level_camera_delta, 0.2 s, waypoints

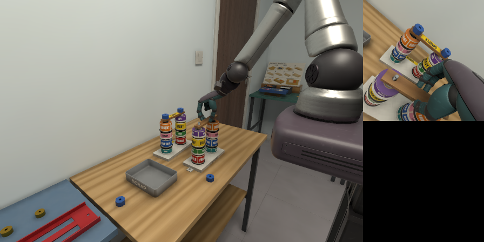R 109 279 775, 0 100 2, -80 -1 59, 21, tips 15 27 124, 24 63 125, 6 63 125, -10 43 56, -22 42 51. Base. Camera 1283, 0 35 94, 100 0 0

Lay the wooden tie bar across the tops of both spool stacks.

R500507500500500500485t501520494i499491497m500489495r500500500l500500500 B500500500
